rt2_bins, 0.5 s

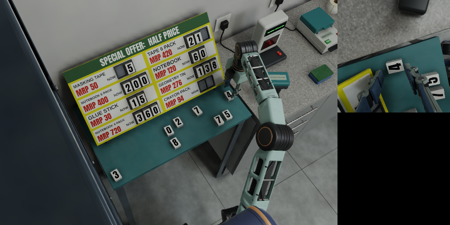R 597 -219 64, 4 1 -100, -99 -13 -4, 50. Base. Camera -84 331 1334, 45 -17 -87, -33 -94 2

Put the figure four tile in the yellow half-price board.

0 128 128 121 128 132 127 163 128 128 128
